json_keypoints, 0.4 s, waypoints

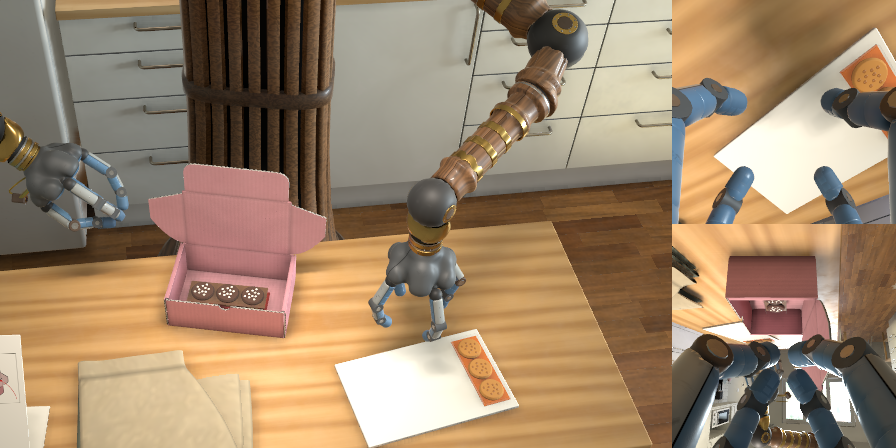R 558 -201 1057, 3 76 -64, -69 49 54, 18, tips 0 -19 178, 18 0 179, 0 19 179, -19 0 179. L 671 377 968, 0 0 -100, -45 89 0, 94, tips 0 57 179, 56 0 179, 0 -56 179, -57 0 179. Base. Camera 1837 226 2365, -70 0 -71, -5 100 5
{"right": {"points": [553.8, -292.7, 1134.0, 570.8, -210.2, 1046.4, 544.7, -191.7, 1067.1], "thumb": [0.0, -18.8, 178.5], "index": [18.5, 0.2, 178.9], "middle": [-0.3, 18.8, 178.6], "ring": [-19.3, -0.3, 179.0]}, "left": {"points": [671.1, 376.9, 1087.7, 645.3, 428.0, 967.9, 696.6, 326.7, 967.5], "thumb": [0.0, 56.9, 179.1], "index": [56.4, -0.1, 178.8], "middle": [0.2, -56.3, 178.6], "ring": [-56.5, 0.2, 178.9]}, "base": [0.0, 0.0, 0.000]}

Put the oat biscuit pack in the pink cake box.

{"right": {"points": [553.7, -292.6, 1134.1, 570.6, -210.0, 1046.6, 544.6, -191.6, 1067.2], "thumb": [0.0, -19.5, 178.6], "index": [18.9, -0.2, 178.9], "middle": [0.0, 19.1, 178.6], "ring": [-19.2, -0.2, 179.0]}, "left": {"points": [695.9, 455.1, 1087.1, 651.3, 491.4, 967.3, 740.3, 420.4, 966.8], "thumb": [0.0, 56.7, 179.3], "index": [56.6, 0.1, 179.2], "middle": [0.4, -56.4, 178.4], "ring": [-56.3, 0.1, 179.0]}, "base": [0.0, -0.1, 0.000]}
